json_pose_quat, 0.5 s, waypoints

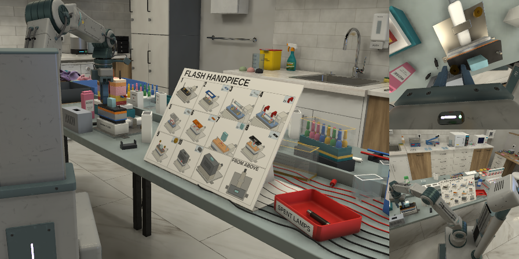R 576 -235 114, 0 1 -100, -100 -6 0, 32. Base. Camera -893 -51 384, 91 -34 -25, -34 -94 2
{"arm": {"position": [0.576, -0.235, 0.114], "rotation": [0.002, -0.729, 0.685, 0.004], "gripper": 0.032}, "base": [0.000, 0.000, 0.000]}

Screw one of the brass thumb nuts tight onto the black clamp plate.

{"arm": {"rotation": [0.005, -0.991, 0.135, 0.002]}}
